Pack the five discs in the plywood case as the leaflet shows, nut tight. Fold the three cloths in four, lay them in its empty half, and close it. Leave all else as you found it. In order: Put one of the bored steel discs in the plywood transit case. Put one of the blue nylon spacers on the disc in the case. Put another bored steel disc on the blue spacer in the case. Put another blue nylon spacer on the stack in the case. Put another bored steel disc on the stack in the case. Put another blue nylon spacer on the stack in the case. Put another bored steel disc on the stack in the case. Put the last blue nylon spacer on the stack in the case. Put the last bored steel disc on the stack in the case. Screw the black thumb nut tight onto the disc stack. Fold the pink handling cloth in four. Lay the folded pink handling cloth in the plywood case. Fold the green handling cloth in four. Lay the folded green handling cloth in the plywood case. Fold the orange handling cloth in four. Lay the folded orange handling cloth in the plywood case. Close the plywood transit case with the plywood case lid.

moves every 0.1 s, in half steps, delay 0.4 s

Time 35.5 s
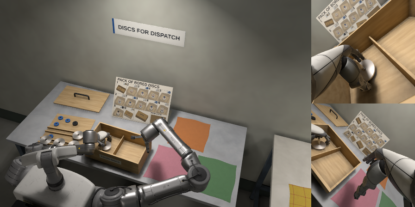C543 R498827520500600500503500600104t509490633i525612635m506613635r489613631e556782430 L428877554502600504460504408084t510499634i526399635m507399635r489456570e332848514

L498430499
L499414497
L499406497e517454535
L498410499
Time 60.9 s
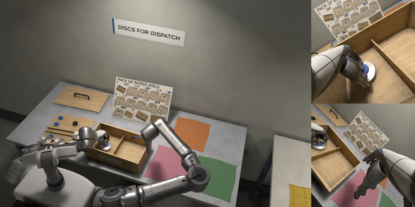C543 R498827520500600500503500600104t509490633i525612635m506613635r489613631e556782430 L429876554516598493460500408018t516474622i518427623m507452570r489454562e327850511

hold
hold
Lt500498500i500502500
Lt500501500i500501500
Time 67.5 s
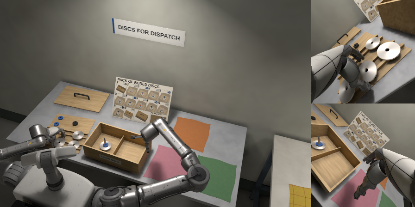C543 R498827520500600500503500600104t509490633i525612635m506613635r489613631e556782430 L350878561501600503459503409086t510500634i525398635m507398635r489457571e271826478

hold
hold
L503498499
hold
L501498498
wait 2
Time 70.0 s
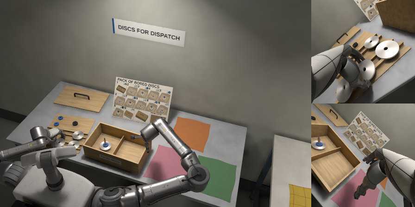C543 R498827520500600500503500600104t509490633i525612635m506613635r489613631e556782430 L350878560501600504460504408068t512492634i526408635m507407635r489456564e271828477

Lt500485499r500498499
L501494498t500485499
L501492498t500485499
L499488497t500485499
L499486497t500485499
L499486497t500485499
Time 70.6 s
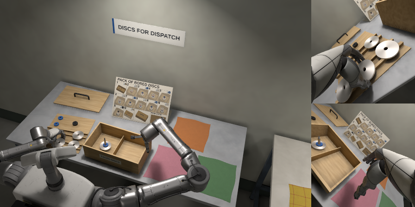C543 R498827520500600500503500600104t509490633i525612635m506613635r489613631e556782430 L350878560501600503460504408068t512492634i526408635m507407635r489453560e271828477

L501484498t500485499
L501482498t500485499
L501478498t500485499
L501472498t500485499
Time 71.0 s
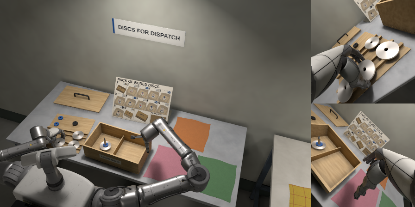C543 R498827520500600500503500600104t509490633i525612635m506613635r489613631e556782430 L350876560501600504460504408068t512492634i526407636m507407635r489453560e271826478

L501464498t500485499
L511452497t500485499
L524442495t500485499
L542442494t500485499
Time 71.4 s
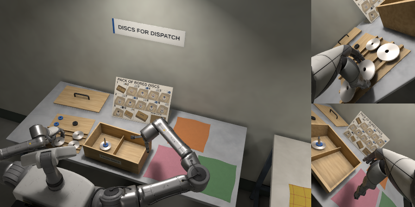C543 R498827520500600500503500600104t509490633i525612635m506613635r489613631e556782430 L350873560501600504460504408068t512492634i526407636m507407635r489453560e270824479

L556444495t500485499
L566446494498500499500t500485499
L566448494t500485499
L567452492t500485499
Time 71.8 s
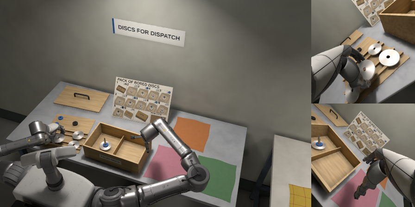C543 R498827520500600500503500600104t509490633i525612635m506613635r489613631e556782430 L354863560501600504460504408068t512492634i526408636m507407635r489453560e271820483

L568458490t500485499
L571468492501500498500t500485499
L574478492t500485499
L578486489t500485499
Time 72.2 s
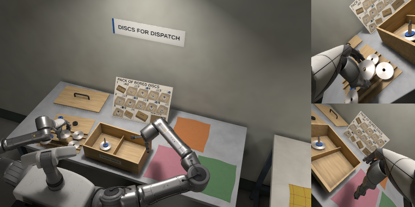C543 R498827520500600500503500600104t509490633i525612635m506613635r489613631e556782430 L367853559501600503460503408068t512492634i526407636m507407635r489453560e280821495

L580492488t500485499
L580496488500502500500t500485499
L579496490t500485499
L579496490t500485499
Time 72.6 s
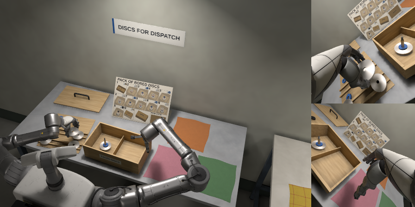C543 R498827520500600500503500600104t509490633i525612635m506613635r489613631e556782430 L382847558502600503461504408068t512492634i526408636m507407635r489453560e293826507

L580496488t500485499
L580498488t500485499
L579498490t500485499
L579496490t500485499e579502527
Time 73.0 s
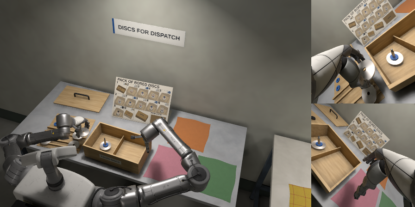C543 R498827520500600500503500600104t509490633i525612635m506613635r489613631e556782430 L397847557501600503460503408068t512492634i526407636m507407635r489453560e305829514

L575498490t500485499e575500522
L559514490t499485499e555510509
L536530493t499485499e532518497
L516536496t499485499
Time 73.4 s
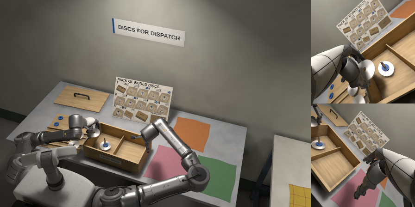C543 R498827520500600500503500600104t509490633i525612635m506613635r489613631e556782430 L417847555501600503460503408068t512492634i526407636m507407635r489453560e326832523

L501530498t499485499
L497516498t499485499
Lt499485499
Lt499485499
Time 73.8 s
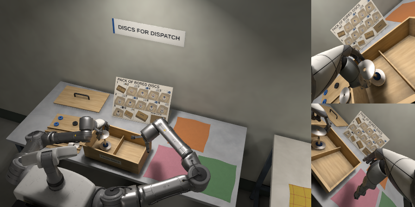C543 R498827520500600500503500600104t509490633i525612635m506613635r489613631e556782430 L428851554501600503460503408068t512492634i526407636m507407635r489453560e334835523

Lt499485499
Lt499485499
Lt499485499
Lt499485499
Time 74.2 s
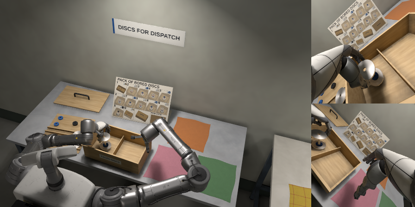C543 R498827520500600500503500600104t509490633i525612635m506613635r489613631e556782430 L428855554502600503460504408068t512492634i526407636m507407635r489453560e334836522

Lt499485499
Lt499485499
L497498498t499485499
Lt499485499
Lt499485499
Lt499485499
Lt499485499
L498498499t499485499
L498500499t499485499
L499502497t499485499
L499504497t499485499m501507500
L498506499t499485499
L498508499t499485499
L498510499t499485499
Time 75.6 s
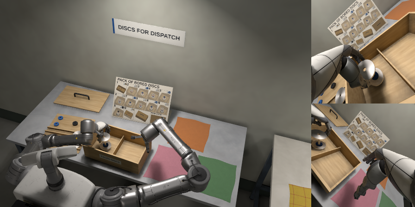C543 R498827520500600500503500600104t509490633i525612635m506613635r489613631e556782430 L428855554502600503460504408068t512492634i526407636m507407635r489453560e333837522

L499508497t499485499
L499508497t499485499
L498508499t499485499
L498508499t499485499
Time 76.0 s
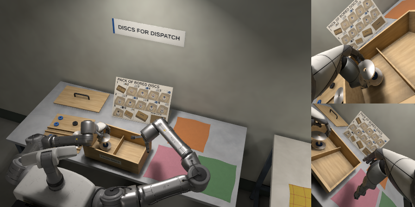C543 R498827520500600500503500600104t509490633i525612635m506613635r489613631e556782430 L428858554502600503460504408068t512492634i526408636m507407636r489453560e333838521

L498508499t499485499m500508499
L498508499t499485499
L497508498t499485499
L497508498t499485499
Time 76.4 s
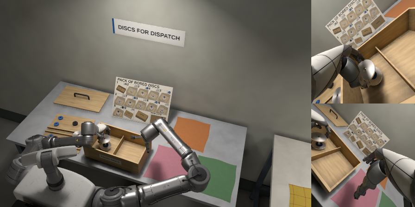C543 R498827520500600500503500600104t509490633i525612635m506613635r489613631e556782430 L428860554502600503460504409068t512492634i526408636m507407636r489453560e333839521

L498508499t499485499
L499508497t499485499
L499508497t499485499
L498508499t499485499
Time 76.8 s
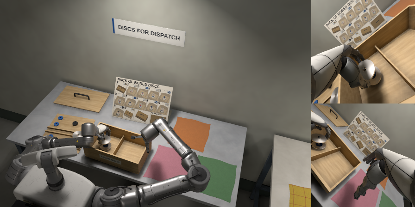C543 R498827520500600500503500600104t509490633i525612635m506613635r489613631e556782430 L428862554502600503460504408068t512492634i526408636m507407636r489453560e333840520

L498508499t499485499
L497508498t500485499
L497508498t500485499
L498510499t500485499
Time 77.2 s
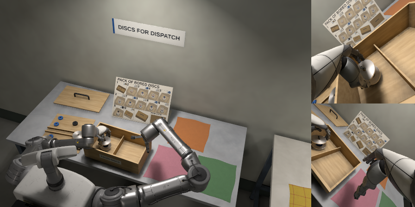C543 R498827520500600500503500600104t509490633i525612635m506613635r489613631e556782430 L429865554502600503460504408068t512492634i526408636m507407636r489453560e332841519

L499510497t500485499
L498508499t500485499
L498506499t500485499
L498508499t500485499
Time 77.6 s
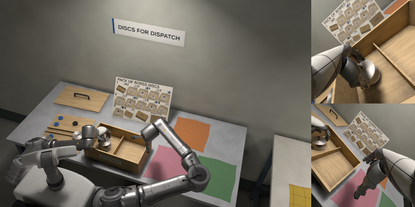C543 R498827520500600500503500600104t509490633i525612635m506613635r489613631e556782430 L428867554502600503460504409068t512492634i526408636m507407636r489453560e332842518

L498508499t500485500
L498508499t500485500
L498508496t500485499
L498508496t500485499
